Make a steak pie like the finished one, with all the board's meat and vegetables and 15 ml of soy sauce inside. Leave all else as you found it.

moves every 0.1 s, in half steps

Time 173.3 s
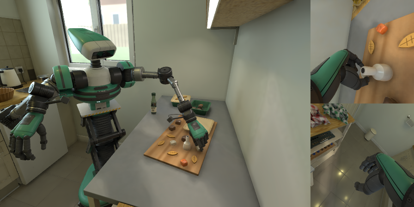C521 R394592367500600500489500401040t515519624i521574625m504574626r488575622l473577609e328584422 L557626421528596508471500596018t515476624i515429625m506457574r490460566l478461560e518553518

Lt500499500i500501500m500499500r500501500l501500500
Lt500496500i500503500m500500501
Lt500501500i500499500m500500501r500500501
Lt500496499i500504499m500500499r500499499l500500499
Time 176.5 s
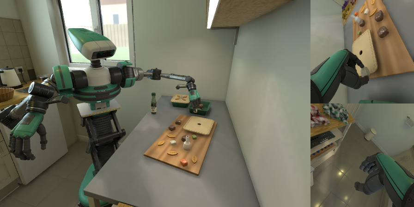C521 R394592367500600500489500401040t515519624i521574625m504574626r488575622l473577609e328584422 L573614518529595494517501598014t515473624i515432625m506455565r490459558l478458552e501565594

L519498604502514501500
L519498604502514501500
L520500602500514500500
L518500597500514500500
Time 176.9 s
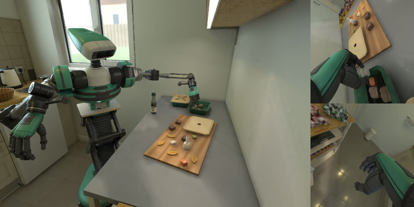C521 R394592367500600500489500401040t515519624i521574625m504574626r488575622l473577609e328584422 L577614541528595491528501596014t515473624i515432625m506455565r490459558l478458552e497568598

L516498589503512499500e497506501
L512500569503508499500
L510500547502506501500
L505500525
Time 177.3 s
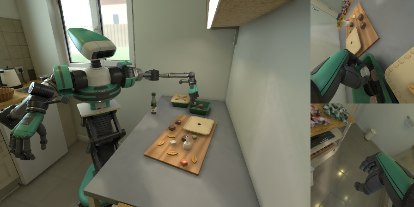C521 R394592367500600500489500401040t515519624i521574625m504574626r488575622l473577609e328584422 L579614554528595489534501594014t515473624i515432625m506455565r490459558l478458552e497568598

hold
hold
hold
hold
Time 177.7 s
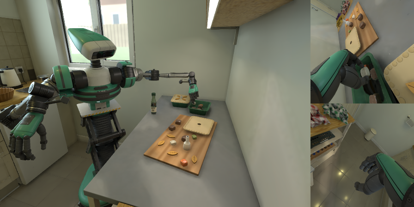C521 R394592367500600500489500401040t515519624i521574625m504574626r488575622l473577609e328584422 L579614554528596490534500594014t515473624i515432625m506455565r490459558l478458552e497568598

L500516500
L498534499500502500500
L497536501
L499526502t500496499i501505499r500499499
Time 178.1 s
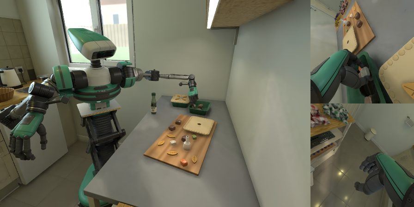C521 R394592367500600500489500401040t515519624i521574625m504574626r488575622l473577609e328584422 L579620554527596490535500594014t515473624i515432625m506455565r490459558l478458552e497569597

L499514502t500499500i500502500r500499500
L500504500t500501500i500499500r500501500
Lt500501500i500499500r500501500
Lt500502500i500498500
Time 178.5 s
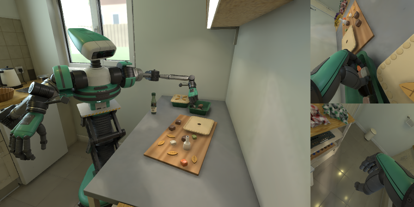C521 R394592367500600500489500401040t515519624i521574625m504574626r488575622l473577609e328584422 L579621554527596490535500594016t515474624i515431625m506455565r490459558l478458552e497569597

Lt500502500i500497500
Lt500503500i500497500
Lt500504500i500498500m500501503r500500502l500501502
Lm500501506r500502503l500502504
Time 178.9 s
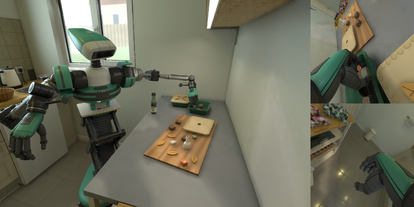C521 R394592367500600500489500401040t515519624i521574625m504574626r488575622l473577609e328584422 L579621554527596490535500594021t515478624i515428625m506456566r490459559l478459553e497569597

Lm500500506r500501506l500500503
Lm500500506l501501504
Ll501501503
Lr500500502l501501503
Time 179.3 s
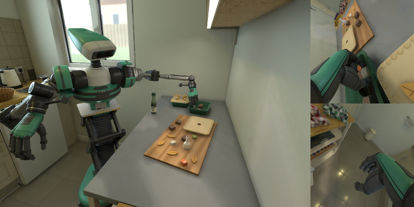C521 R394592367500600500489500401040t515519624i521574625m504574626r488575622l473577609e328584422 L579621554527596490535500594022t515479624i515427625m506456573r490460564l479460558e497569597

Lm500500502r500500502
Ll500500501
L500494500
L500474500
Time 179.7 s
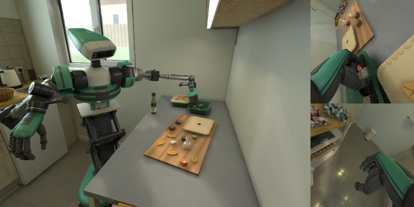C521 R394592367500600500489500401040t515519624i521574625m504574626r488575622l473577609e328584422 L579620554527596490535500594022t515479624i515427625m507457574r490460566l479461559e497569597

L498456495t500503500i500497500
L489456472502502501500t500505500i500495500
L482468444503504504500
L474484419504504506500
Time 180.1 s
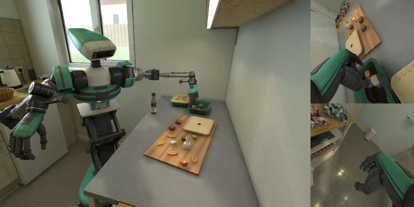C521 R394592367500600500489500401040t515519624i521574625m504574626r488575622l473577609e328584422 L576612546526596490536500593029t515483624i515423625m506456574r490460566l479461559e498567597

L467496405503506508500
L466500400503506508500e521494481
L467500398501506507500e522494478
L466498400501506507500e527488473
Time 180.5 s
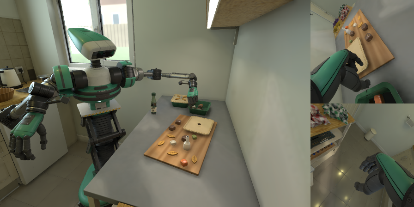C521 R394592367500600500489500401040t515519624i521574625m504574626r488575622l473577609e328584422 L569612524520598492540500591029t515484624i515422625m506456574r490460566l479461559e502565594

L465498401503504508500
L466500400503504508500
L467500401503506508500
L467500401502506505500
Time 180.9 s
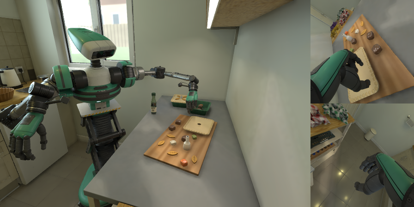C521 R394592367500600500489500401040t515519624i521574625m504574626r488575622l473577609e328584422 L561612502514599494544499590029t515484624i515422625m506456574r490460566l479461559e509560585

L467500401502506505500
L466500400503506508500
L466500400503504508500
L467498401504504506500
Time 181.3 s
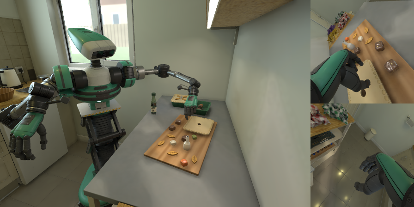C521 R394592367500600500489500401040t515519624i521574625m504574626r488575622l473577609e328584422 L554612480508600496547499588029t515484624i515422625m506456574r490460566l479461559e517554571

L467498401502506505500
L467498401502506505500e521476414
L467500401504504506500e516474407
L467498405502504505500
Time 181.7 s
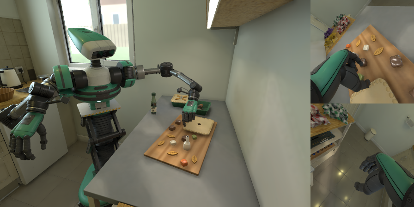C521 R394592367500600500489500401040t515519624i521574625m504574626r488575622l473577609e328584422 L546612458503600499551499586029t515484624i515422625m506456574r490460566l479461559e521548552

L470500413502504505500
L478500433502504505500
L485500454
L491498478
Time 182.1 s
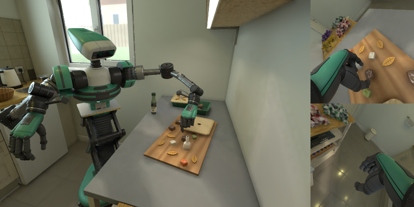C521 R394592367500600500489500401040t515519624i521574625m504574626r488575622l473577609e328584422 L542612445500600500553500585029t515484624i515422625m506456574r490460566l479461559e522548537

hold
hold
hold
L503514499500508500500t500502500i500498500
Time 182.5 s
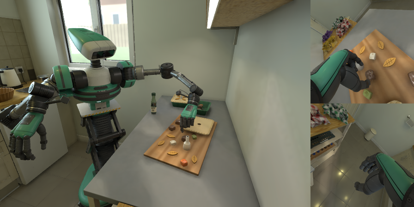C521 R394592367500600500489500401040t515519624i521574625m504574626r488575622l473577609e328584422 L542612445500600500553500585029t515484624i515422625m506456574r490460566l479461559e522548537

L506530496500512500500t501500500i500501500
L505540498500510500500t500499500i500501500
L503540499500506500500t500496500i500503500
L500538500t500495500i500505500
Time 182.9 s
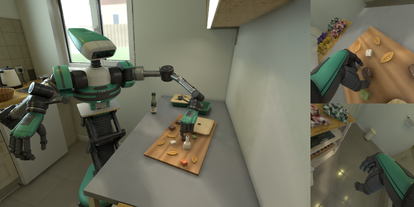C521 R394592367500600500489500401040t515519624i521574625m504574626r488575622l473577609e328584422 L543621444500600500559500581027t515482624i515424625m506456574r490460566l479461559e521552533

L500530500t500495500i500505500
L500516500t500499500i500502500
L500506500t500494499i500506499m500500498r500499499l500500499
Lt499500500i500501500m499500500r500500501l500500501
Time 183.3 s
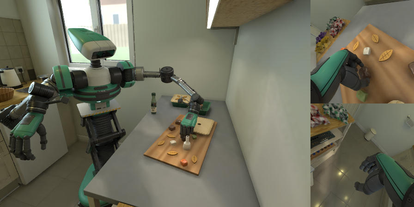C521 R394592367500600500489500401040t515519624i521574625m504574626r488575622l473577609e328584422 L543624444500600500559500581020t515478624i515429625m507456574r490460565l478461559e521554532

Lt500496499i500505499m500500499r500500499l501500500
Lt501494499i501506499m500500497r500500497l501500497
Lt501494499r500500497l501500497
Lt500494499m500500497r500500497
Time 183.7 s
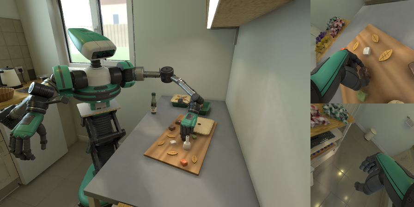C521 R394592367500600500489500401040t515519624i521574625m504574626r488575622l473577609e328584422 L543624444500600500559500581019t515477624i516430625m506456571r490460563l479461557e521554532

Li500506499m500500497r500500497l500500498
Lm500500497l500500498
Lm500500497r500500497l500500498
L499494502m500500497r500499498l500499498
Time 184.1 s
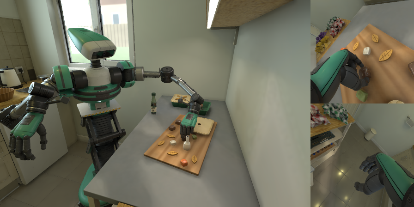C521 R394592367500600500489500401040t515519624i521574625m504574626r488575622l473577609e328584422 L543624444500600500559500581019t515477624i515430625m506456567r490460560l479460554e521554532

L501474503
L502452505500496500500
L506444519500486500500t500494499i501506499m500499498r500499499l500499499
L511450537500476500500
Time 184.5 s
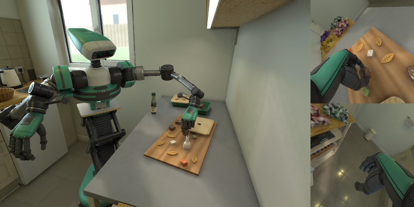C521 R394592367500600500489500401040t515519624i521574625m504574626r488575622l473577609e328584422 L544615447500600500553500585019t515477624i515430625m506456565r490459558l478459553e522551536

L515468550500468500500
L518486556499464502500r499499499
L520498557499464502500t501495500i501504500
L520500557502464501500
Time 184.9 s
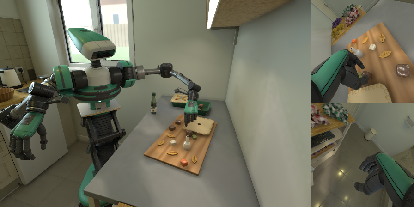C521 R394592367500600500489500401040t515519624i521574625m504574626r488575622l473577609e328584422 L548612459500600499529501596010t515470623i516436624m506455564r490458558l478459553e521550553

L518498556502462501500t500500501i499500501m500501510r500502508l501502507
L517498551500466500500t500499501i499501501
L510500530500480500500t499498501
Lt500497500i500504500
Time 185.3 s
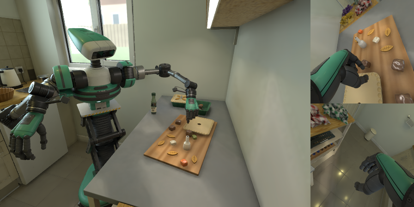C521 R394592367500600500489500401040t515519624i521574625m504574626r488575622l473577609e328584422 L551612468500600500509500600007t515469624i515437625m507457574r490460565l479461559e519552565

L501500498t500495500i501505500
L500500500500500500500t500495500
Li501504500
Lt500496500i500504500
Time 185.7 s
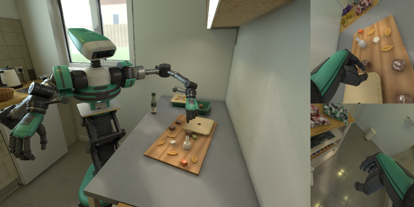C521 R394592367500600500489500401040t515519624i521574625m504574626r488575622l473577609e328584422 L551612468500600500509500600000t515464624i516442625m506456574r490460566l479461560e519552566

Lt500496500i500504500
Lt500496500i500505500
L499500497500498500500t500504500i500497500
L499500497500492500500t500510500i499490500
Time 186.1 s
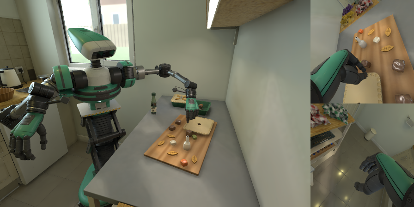C521 R394592367500600500489500401040t515519624i521574625m504574626r488575622l473577609e328584422 L551612467500600500507500600000t515463624i516445626m506456574r490460566l479461560e519552566

L499498497500484500500t500516500i499483500
L500498496500474500500t500516500i499483500
L500500496500466500500
L498500495500464500500
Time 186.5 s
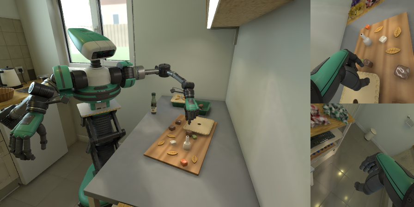C521 R394592367500600500489500401040t515519624i521574625m504574626r488575622l473577609e328584422 L551612466500600500486500599023t515479624i515427626m506456574r490460566l479461560e518552567

L499498493500464500500
L499498493500464500500
L499500493500464500500
L499500493500464500500
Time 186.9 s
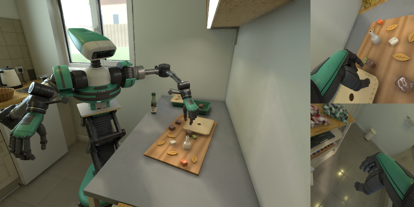C521 R394592367500600500489500401040t515519624i521574625m504574626r488575622l473577609e328584422 L551612465500600500460500592025t515481624i515426625m506456574r490460566l479461560e518552568

L499500493500464500500
L499500493500464500500
L499498493500462500500
L499498493501462498500
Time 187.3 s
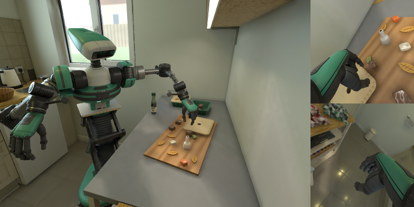C521 R394592367500600500489500401040t515519624i521574625m504574626r488575622l473577609e328584422 L551612463500600499436501577025t515481624i515426625m506456574r490460566l479461560e519552566

L499500493501464498500e507486477
L497500492500464500500
L499498493500462500500
L499500493502462501500
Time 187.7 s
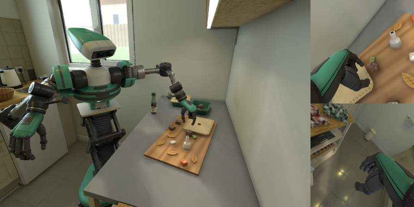C521 R394592367500600500489500401040t515519624i521574625m504574626r488575622l473577609e328584422 L550612462501600500417501556025t515481624i515426625m506456574r490460566l479461560e520549561

L500500491502464501500
L500500491500464500500
L500500491500464500500e506484461
L500500491500464500500e503482459
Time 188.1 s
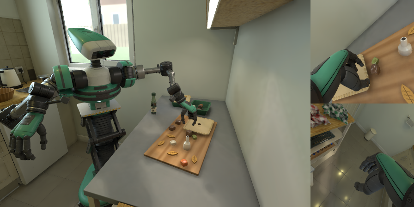C521 R394592367500600500489500401040t515519624i521574625m504574626r488575622l473577609e328584422 L551612460500600500405500532025t515481624i515426625m506456574r490460566l479461560e521547553

L500498491500464500500
L500500491502464501500
L500500491502464501500
L499500493501464498500
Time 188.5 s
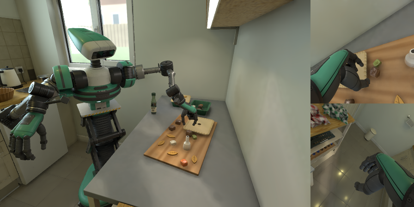C521 R394592367500600500489500401040t515519624i521574625m504574626r488575622l473577609e328584422 L551612458500600500400500505025t515481624i515426625m506456574r490460566l479461560e522545544

L499500493501464498500
L500500491500464500500
L498498490500464500500e495494453
L499500493500464500500e493492452
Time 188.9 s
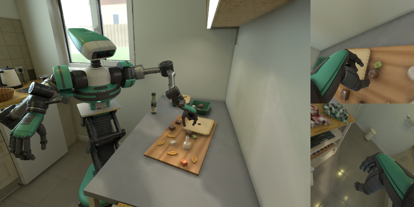C521 R394592367500600500489500401040t515519624i521574625m504574626r488575622l473577609e328584422 L550612456500600500403500477025t515481624i515426625m506456574r490460566l479461560e521544535

L501500494500464500500
L501500494500466500500
L500502496502468501500
L499502497502474501500
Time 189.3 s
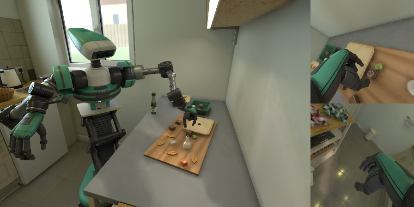C521 R394592367500600500489500401040t515519624i521574625m504574626r488575622l473577609e328584422 L550612455500600500411500454025t515481624i515426625m506456574r490460566l479461560e519544526

L500502500500484500500
L500498500500492500500
L500498500
hold
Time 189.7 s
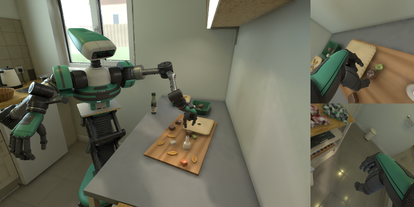C521 R394592367500600500489500401040t515519624i521574625m504574626r488575622l473577609e328584422 L550612454500600500414500449025t515481624i515426625m506456574r490460566l479461560e519544524

hold
L502516501500496500500t500498500i500502500
L503532499500492500500t500495499i500505499l500500499
L503540499500492500500t500498500i500502500l500501500
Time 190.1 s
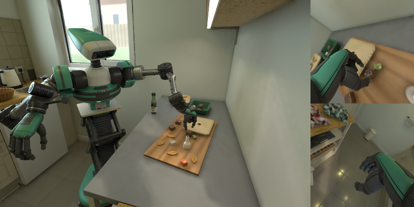C521 R394592367500600500489500401040t515519624i521574625m504574626r488575622l473577609e328584422 L551617454500600500416500446020t515478624i515429625m506456574r490460566l479461559e519546522

L501538498t500496500i500503500l500500499
L500534500t500500501i500501500l500500501
L499528502t500496500i500505500
L499516502t500499500i500501500
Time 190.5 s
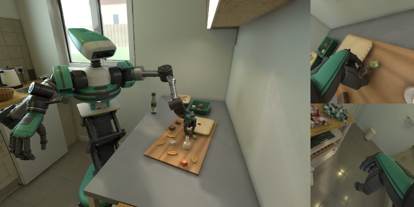C521 R394592367500600500489500401040t515519624i521574625m504574626r488575622l473577609e328584422 L551624454500600500417500445017t515476625i515431625m506456574r490460566l478461560e518550520

Lt500494499i500506499m500500499r500499499l501500499
Lt499500500i499500500m500500501r500500501l501500500
L500498500t500496499i500504499m500500499r500500499l501500499
Lt501494499i501506499m500500497r500500497l500500497
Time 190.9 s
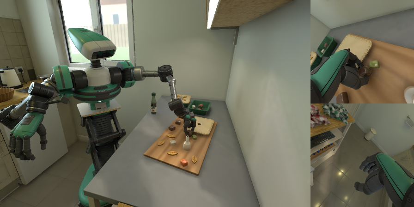C521 R394592367500600500489500401040t515519624i521574625m504574626r488575622l473577609e328584422 L551624454500600500417500445013t515473624i515433625m507456573r490460565l479461559e518550520

Lt501494499
Lm500500497r500500497l501500497
Lt500494499i500505499m500500497r500500497l501499498
Lm500500497l501499498
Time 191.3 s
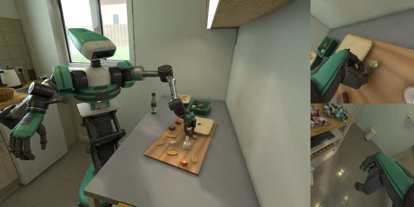C521 R394592367500600500489500401040t515519624i521574625m504574626r488575622l473577609e328584422 L551624454500600500417500445011t515472624i515435625m507456569r490460561l479460555e518550520

Lm500500497r500500497l500500498
L500496500i501506499m500500497r500499498l500500498e498490499
L502476501
L503454504
